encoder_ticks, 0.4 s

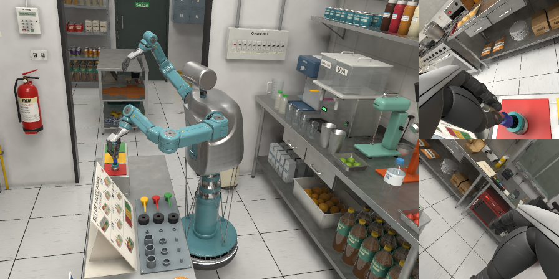R joints 148 70 -81 95 -84 110 -154, 403 -408 487, 0 0 -100, 100 0 0, 96, tips 15 -12 123, 21 106 124, 4 106 125. L joints 96 25 -77 93 50 -106 92, 591 145 207, 0 0 -100, -83 -56 0, 2, tips 15 -38 124, 24 -53 126, 6 -56 125. Torso joints 265. Base. Camera 731 1739 1039, -34 -84 -42, -94 34 8
3733,2842,1129,3127,1093,3300,301,96,15,-12,123,21,106,124,4,106,125,3145,2329,1170,3101,2616,844,3094,2,15,-38,124,24,-53,126,6,-56,125,265,0,0,2048

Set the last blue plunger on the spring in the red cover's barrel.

3733,2842,1129,3126,1093,3299,300,96,15,-12,123,21,106,124,4,106,125,3131,2342,1163,3147,2579,852,3132,0,17,-48,121,22,-47,124,6,-50,122,265,0,0,2048
